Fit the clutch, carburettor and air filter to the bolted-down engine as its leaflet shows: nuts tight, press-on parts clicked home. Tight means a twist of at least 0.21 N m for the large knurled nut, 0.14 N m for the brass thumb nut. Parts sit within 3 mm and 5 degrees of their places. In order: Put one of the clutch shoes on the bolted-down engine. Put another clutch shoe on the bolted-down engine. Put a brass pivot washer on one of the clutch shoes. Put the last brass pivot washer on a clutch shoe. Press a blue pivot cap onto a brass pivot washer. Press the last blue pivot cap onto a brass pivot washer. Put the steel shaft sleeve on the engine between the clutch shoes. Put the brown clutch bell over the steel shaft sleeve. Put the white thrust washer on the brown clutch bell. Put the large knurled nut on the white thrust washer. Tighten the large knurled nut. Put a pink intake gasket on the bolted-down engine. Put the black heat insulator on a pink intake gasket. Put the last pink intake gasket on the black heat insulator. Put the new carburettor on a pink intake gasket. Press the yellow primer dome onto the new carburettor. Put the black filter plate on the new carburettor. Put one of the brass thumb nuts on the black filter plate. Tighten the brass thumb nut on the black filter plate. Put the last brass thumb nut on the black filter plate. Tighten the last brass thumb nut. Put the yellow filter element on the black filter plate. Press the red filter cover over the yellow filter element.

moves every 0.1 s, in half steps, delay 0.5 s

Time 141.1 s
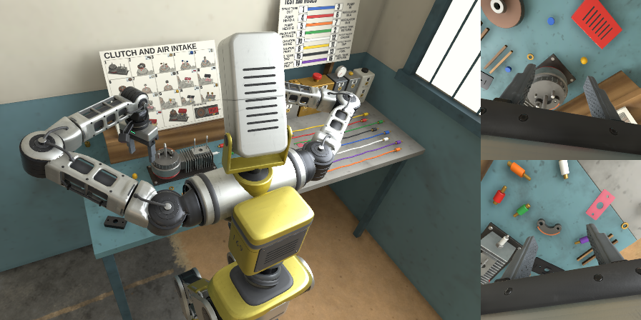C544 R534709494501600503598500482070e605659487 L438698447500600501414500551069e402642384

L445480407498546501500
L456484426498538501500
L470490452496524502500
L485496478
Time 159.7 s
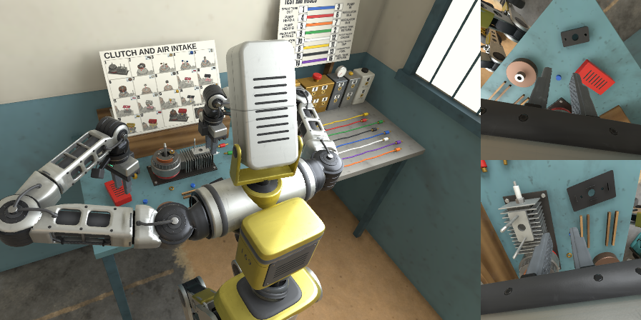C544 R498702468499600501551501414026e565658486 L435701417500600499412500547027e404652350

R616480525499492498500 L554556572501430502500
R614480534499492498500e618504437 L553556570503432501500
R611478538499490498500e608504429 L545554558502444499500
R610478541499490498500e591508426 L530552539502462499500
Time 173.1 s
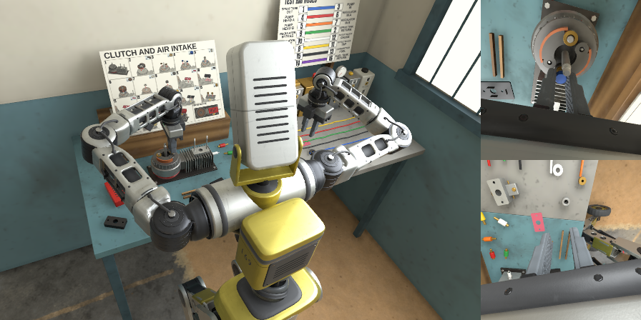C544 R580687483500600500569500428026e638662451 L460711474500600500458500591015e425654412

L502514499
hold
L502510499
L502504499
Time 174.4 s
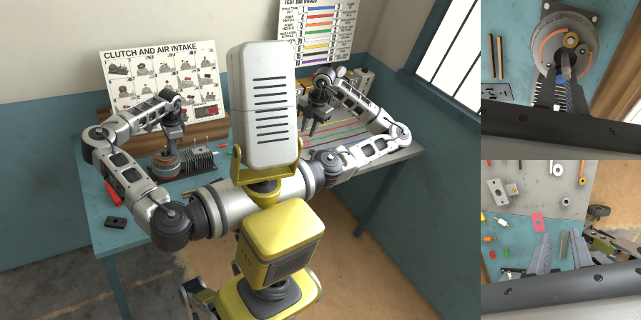C544 R580687483500600500569500428026e638662451 L460713474500600500458500591015e425655412

L500500500500500500515
L500500500500500500508
hold
L500500500
L500490500
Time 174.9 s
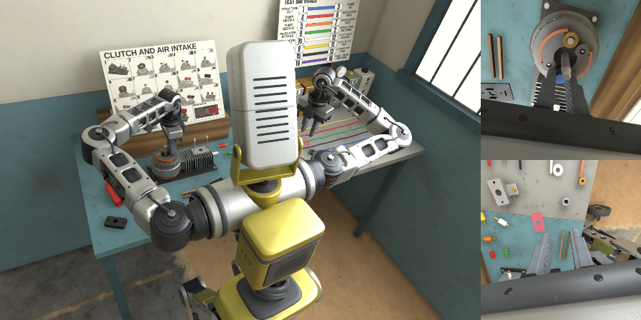C544 R580687483500600500569500428026e638662451 L460713474500600500458500591015e425655412

L500468500
L498442496
L495422485
L483430464500500500504
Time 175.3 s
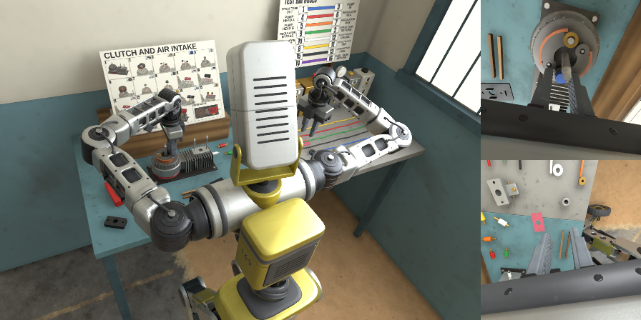C544 R580687483500600500569500428026e638662451 L460713474500600500458500591023e425655412

L468474433
L457516410500500500497
L454534403
L456540403
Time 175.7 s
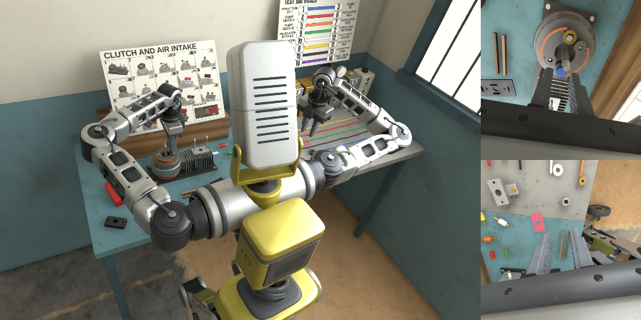C544 R580687483500600500569500428026e638662451 L460706474500600500458500591023e425651411

L456544403
L460550412
L471560434e477524433
L482570458e486526458
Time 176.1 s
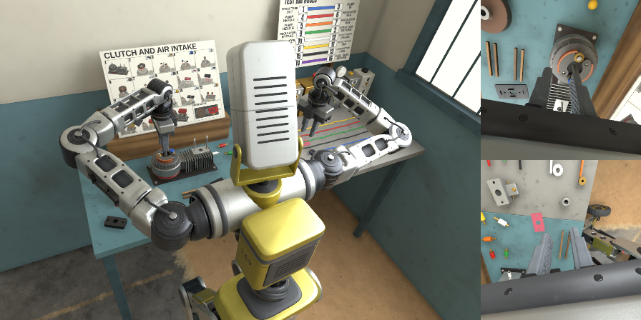C544 R580687483500600500569500428026e638662451 L455698463500600500458500591026e416648399

L490576478e494528483
L497576493
L499566498
L500548500
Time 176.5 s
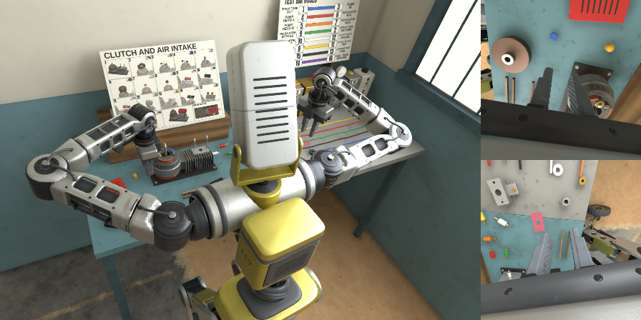C544 R580687483500600500569500428026e638662451 L446707442500600501458499591024e406654379

L500524500
hold
hold
L498512501
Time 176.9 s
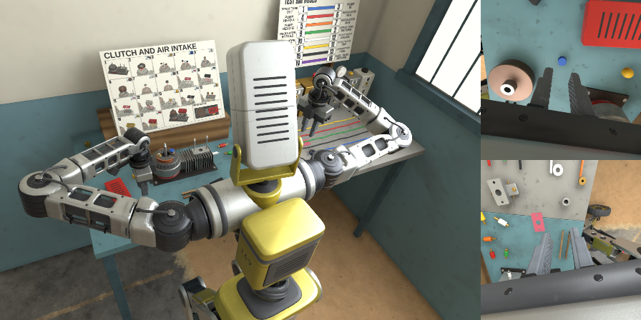C544 R580687483500600500569500428026e638662451 L442725434500600500458500591024e404660374

L499526503
L499532503
L501528502
L500518500
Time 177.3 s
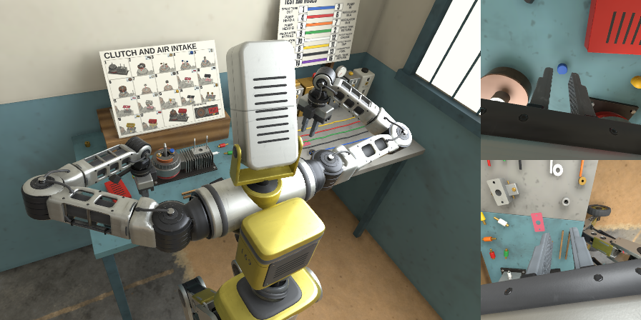C544 R580687483500600500569500428026e638662451 L442731434500600500458500591024e404663374

hold
hold
L500500500500500500476
hold
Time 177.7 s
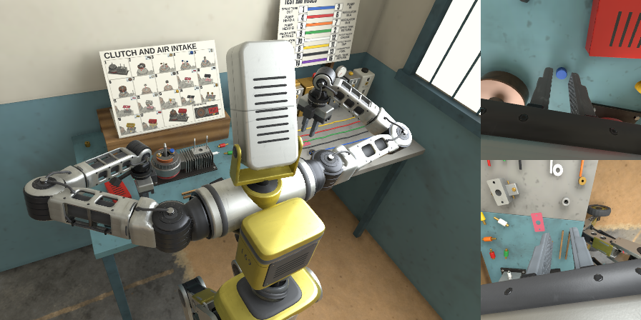C544 R580687483500600500569500428026e638662451 L442735434500600500458500591024e404665375

hold
hold
hold
hold
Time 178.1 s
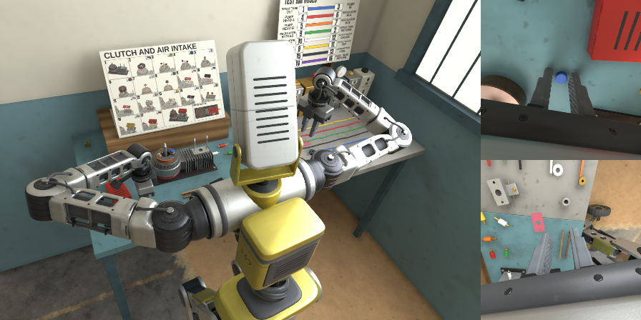C544 R580687483500600500569500428026e638662451 L442738435500600500458500591024e404666375

L502478508
L503454516
L508438536
L512430554
L516424570e522460560
L516424576
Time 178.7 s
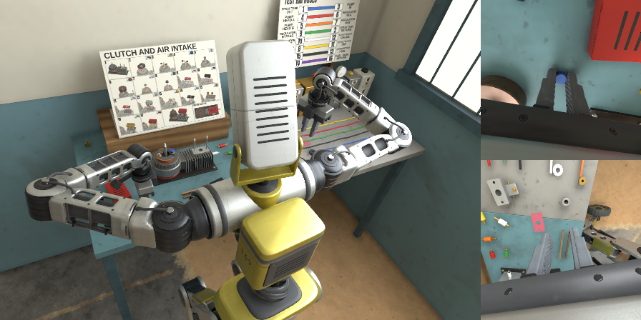C544 R580687483500600500569500428026e638662451 L442738435500600500458500591015e404666375

L516426576
L516430576
L516444576
L516466570
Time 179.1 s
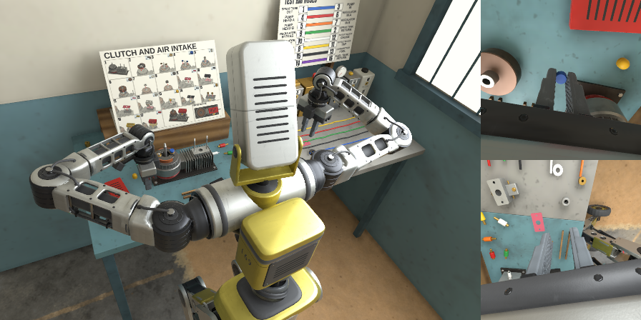C544 R580687483500600500569500428026e638662451 L444724444500600500458500591015e406661381

L510504544
L502534519
L498530505
hold
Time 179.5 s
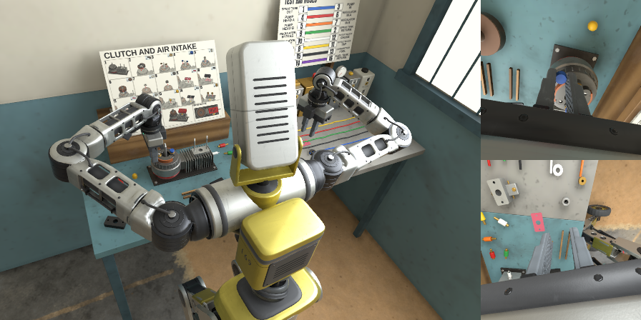C544 R580687483500600500569500428026e638662451 L448708461500600500458500591015e413653396

L502502499
hold
hold
L500504500
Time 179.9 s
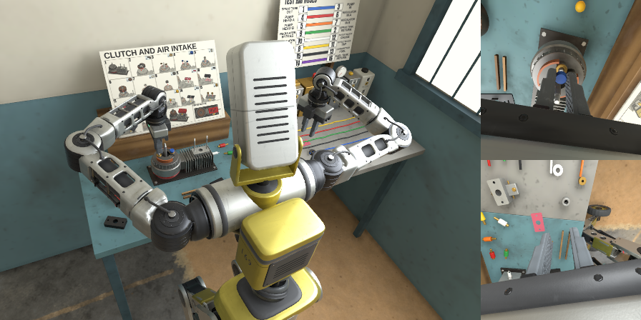C544 R580687483500600500569500428026e638662451 L449709469500600500458500591015e418653404

L502508499
L502508499
L500508500
L500510500
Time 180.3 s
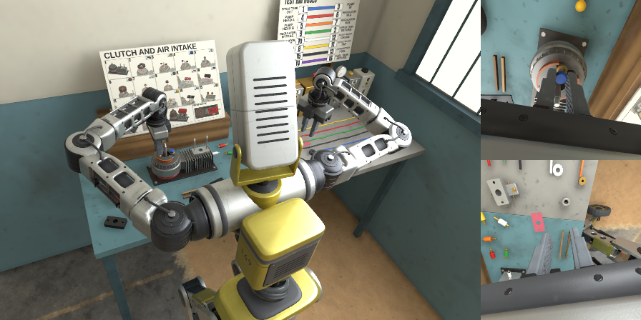C544 R580687483500600500569500428026e638662451 L449710469500600500458500591015e418654404

L500510500
L500510500
L500510500
L500512500
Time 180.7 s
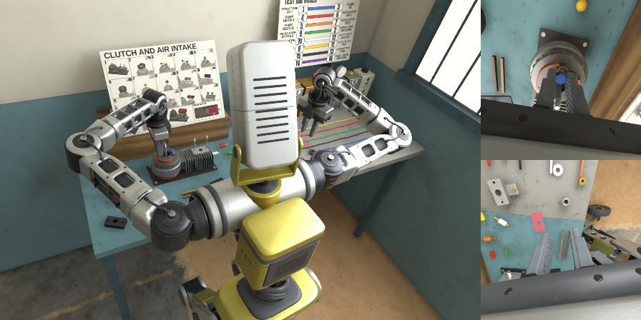C544 R580687483500600500569500428026e638662451 L450711469500600500458500591015e418655404

L500516500
hold
L502514499
L502510499
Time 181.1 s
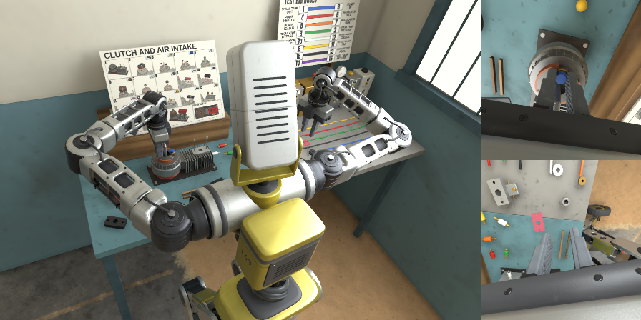C544 R580687483500600500569500428026e638662451 L449713469500600500458500591015e418656404

L502506499
L502502499
L502498499
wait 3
L502496499500500500515
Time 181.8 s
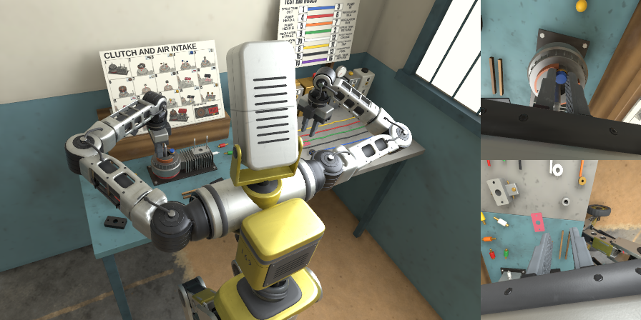C544 R580687483500600500569500428026e638662451 L449713469500600500458500591015e418656404

L502496499500500500508
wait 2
R502504499 L497490493
R504508498500502500500 L491470482
R505530497500504500505 L481458460500502500500
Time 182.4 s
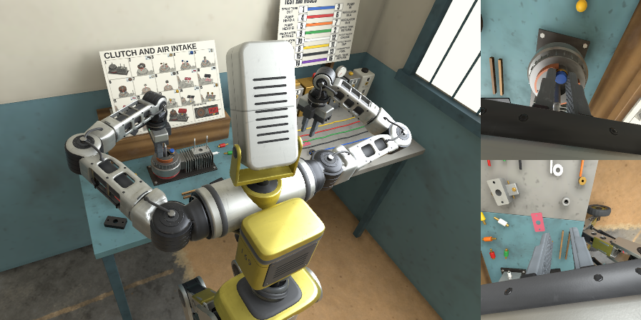C544 R580687483500600500569500428026e638662451 L449713469500600500458500591029e418656404

R506564495500504500500 L469460431500506500500
R510590493500504500500 L458468407498508501500
R510600493500504500500 L454470398498508501500
R509600496500504500500 L452472394499508498500e464494396
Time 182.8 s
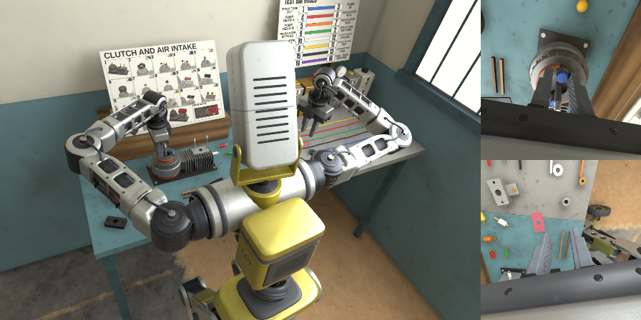C544 R580688483500600500569500428026e638662451 L449712469500600500458500591023e418655404

R509596496500504500500 L452472394499508498500e471496388
R506582495500504500500 L452474394498508501500
R505564496 L452474394498508501500
R504540498 L452472394497508499500
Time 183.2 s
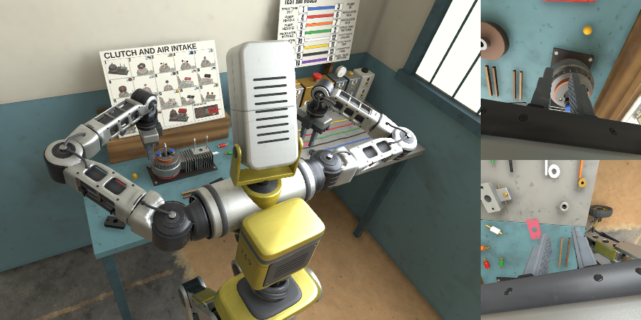C544 R581698482500600500567500426031e641663445 L444704457500600501460499592023e410652390

R502516499 L452472394497508499500
R500504500 L452474394498508501500
L454474398498508501500
L460476411498506501500
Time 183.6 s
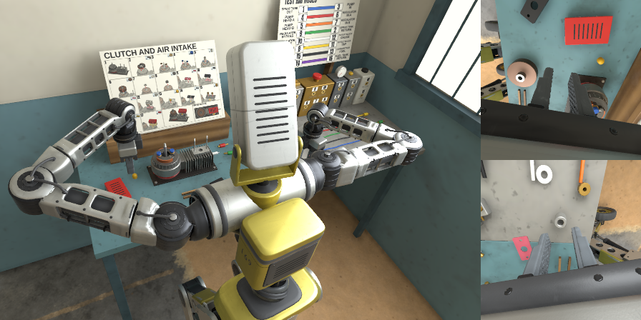C544 R583721481500600499565499424031e643663441 L433697432500600501467499594023e404652366

L467482431498504501500
L478490455497504499500
L491494480
hold
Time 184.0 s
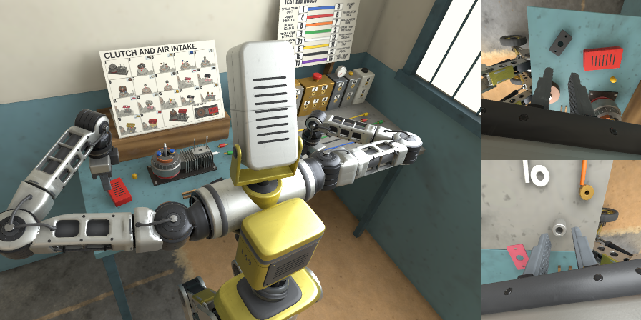C544 R584727480500600500565499424031e643662441 L422691408500600500472499596023e405657341

hold
hold
R498516501
R498532501
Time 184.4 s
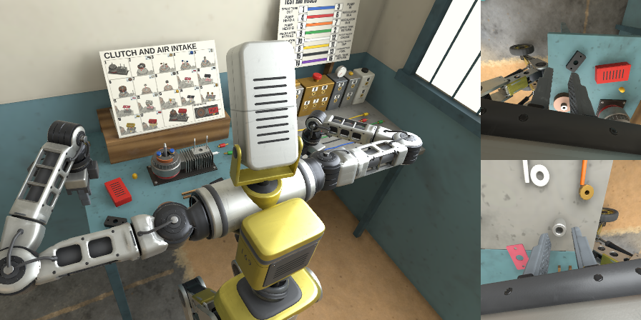C544 R584727480500600500565500424031e643662441 L415687393500600500476500597023e409662327

R499538503
R499534503501502502500
R499520503
hold
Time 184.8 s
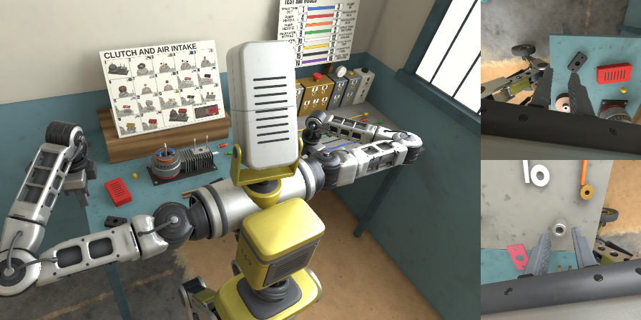C544 R584727480500600500565500424031e643662441 L415687393500600500477500597023e409662327

hold
R500500500502500499469
hold
hold
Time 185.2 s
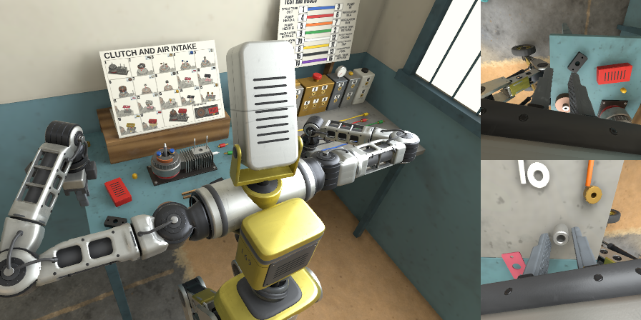C544 R583734481500600500564500423031e643663443 L415687393500600499476501597023e409662327

hold
hold
hold
R488478499
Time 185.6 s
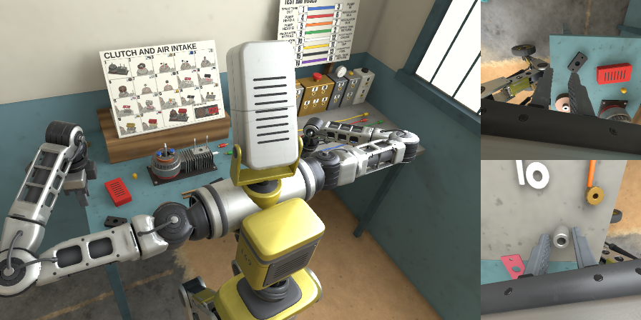C544 R583735481500600500564501423026e643663443 L415687393500600499476500597023e409662327

R470456497500502500500
R438452496500504500500
R409458495498504501500
R393462494497506499500
R388462493500506500500e421508600
R388462493500506500500e410498594
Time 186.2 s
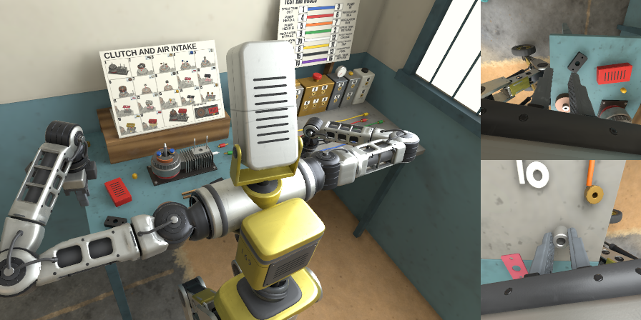C544 R583733481500600501564501423021e642663443 L415687393500600499476501597023e409662327

R388464493500508500500e404494586
R386466492501508502500e394492575
R386464492501506502500
R386462492500506500500
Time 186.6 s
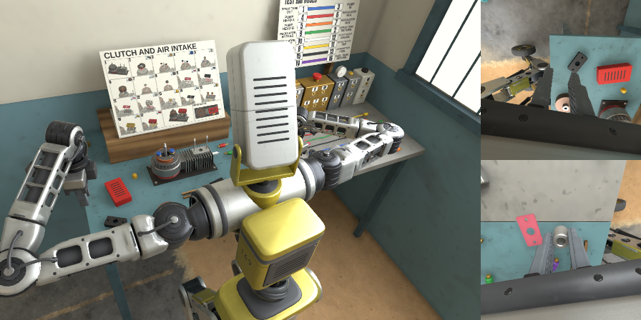C544 R565723480500600500561500421021e633666458 L415687393500600499476501597023e409662327

R386464492500506500500
R386464494501506502500
R388464493501506502500
R388462493501506502500
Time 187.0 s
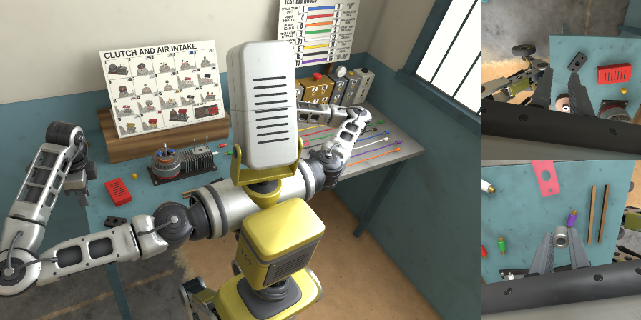C544 R540715478500600500557500418021e612665477 L415687393500600499476501597023e409662327

R386462492501506502500
R386464492501506502500
R386464494501506502500
R386462494501506502500
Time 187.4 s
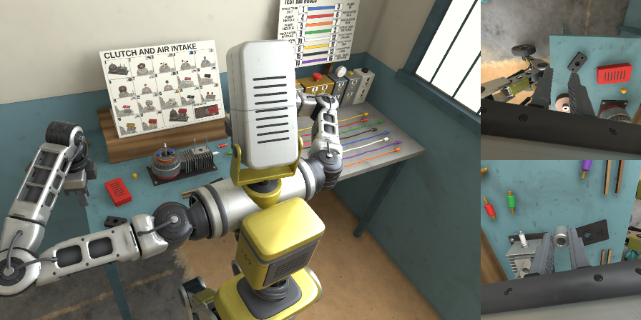C544 R518708476501600500553500415021e585661486 L415687393500600499476501597023e409662327

R388464493503506501500
R391474494503506501500
R399486497501506502500
R430514498501504502500
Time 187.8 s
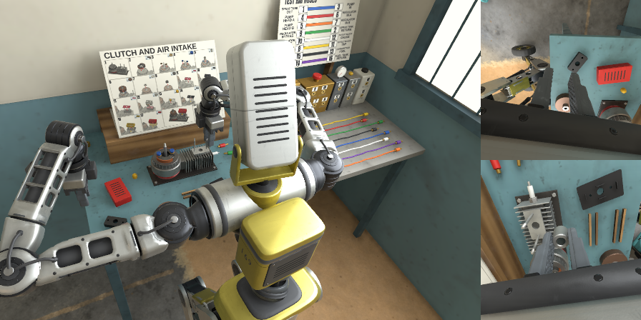C544 R490699474501600500548500412021e560657485 L415687393500600499476501597023e409662327

R465538501
R489532505
R497510504
hold
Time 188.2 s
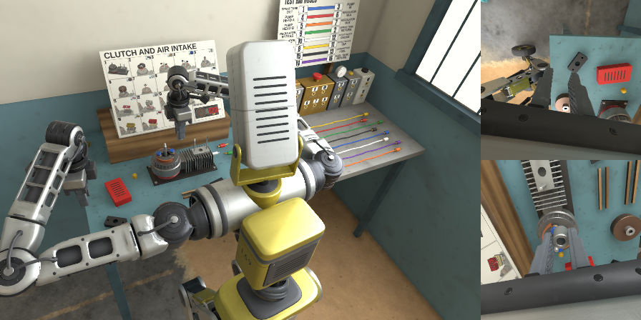C544 R468692473501600500545500410021e535651474 L415687393500600499476501597023e409662327

hold
R500500500
R500504500
R499508498
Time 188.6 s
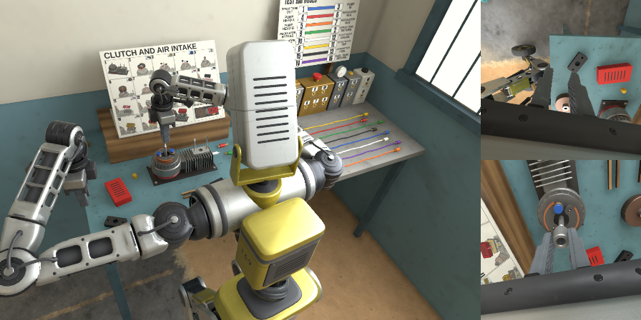C544 R455697472501600501542500409021e526653468 L415687393500600499477501597023e409662327

R497510499
R497510499
R500512500
R502512499
R500510500501502502500
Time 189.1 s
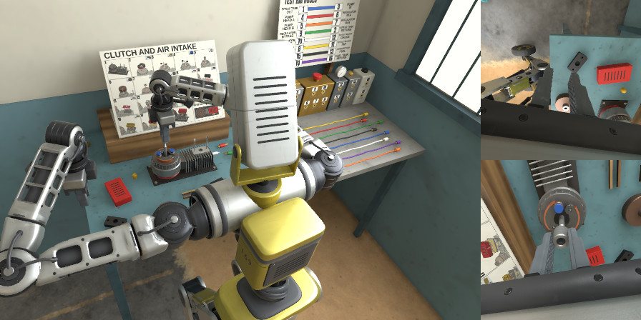C544 R455697472500600501542501409021e526653468 L415687393500600499476500597023e409662327

R500510500
R500510500500500500500
R501510502
R500510500
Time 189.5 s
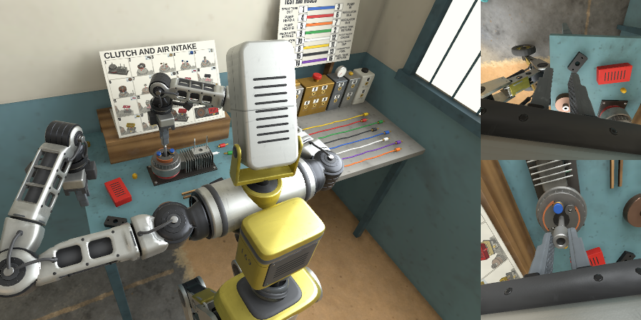C544 R455699472500600501542501409021e526654468 L415687393500600499476500597023e409662327

R500512500
R500510500
R500510500
R500510500
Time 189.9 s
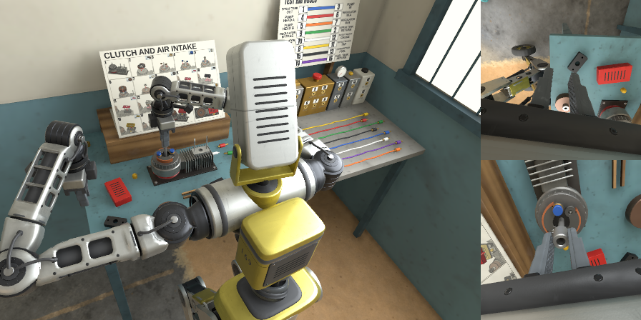C544 R455702472500600501542501409021e526655469 L415687393500600499476500597023e409662327

R500510500
R500510500
R500510500
R500510500
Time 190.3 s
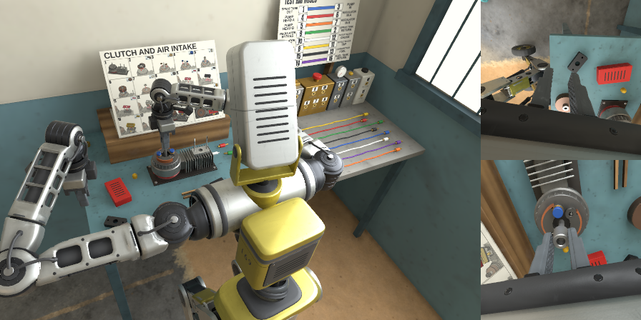C544 R455704472500600501542501409021e526657469 L415687393500600499476500597023e409662327

R500510500
R500510500
R500510500
R500510500
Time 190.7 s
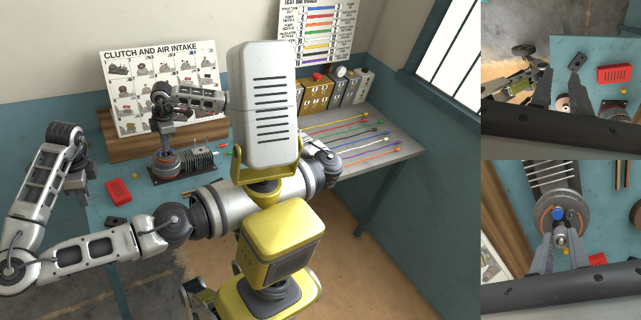C544 R455706472500600501542501409021e527658469 L415687393500600499476500597023e409662327

R500510500
R500510500
R500510500
R500510500
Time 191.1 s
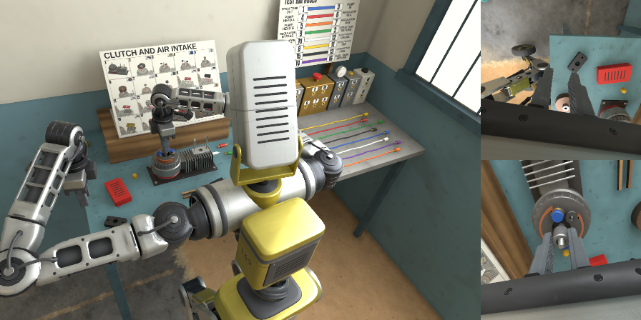C544 R455708472500600501542501409021e527659469 L415687393500600499476500597023e409662327

R500510500
R500512500
R500510500
hold
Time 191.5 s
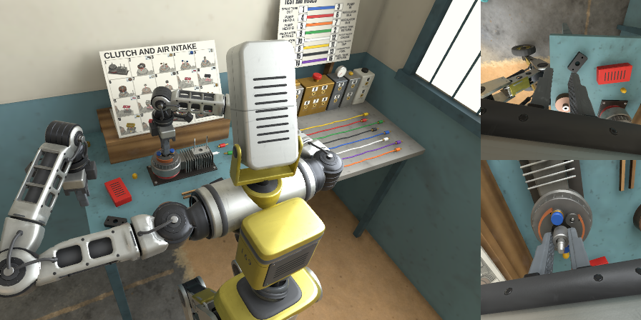C544 R455711472500600501542501409021e527660470 L415687393500600499476500597023e409662327

R500502500
hold
hold
R498502501500500500515
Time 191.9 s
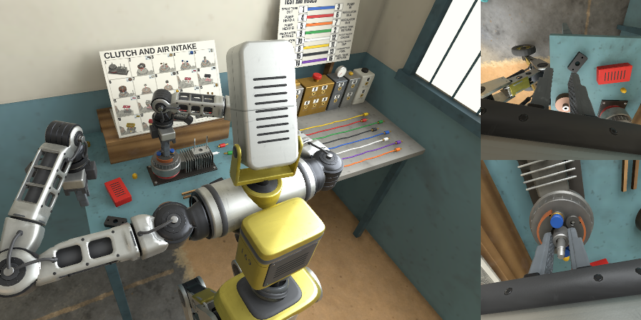C544 R455713472500600501542501409021e527662470 L415687393500600499476500597023e409662327

R498502501500500500509
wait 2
R502486499
R500462500
R500436496
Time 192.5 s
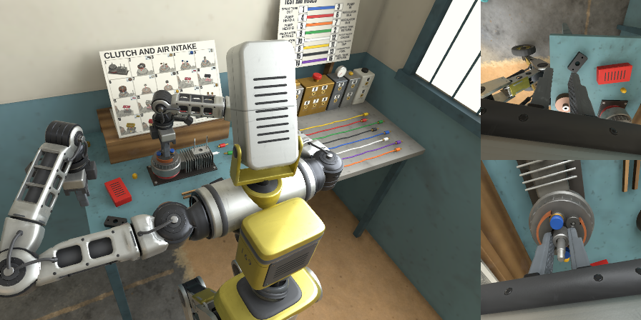C544 R455714472500600501542501409022e527662470 L415687393500600500476500597023e409662327

R503416483
R509436458500500500506
R515488424
R518530403499500498497
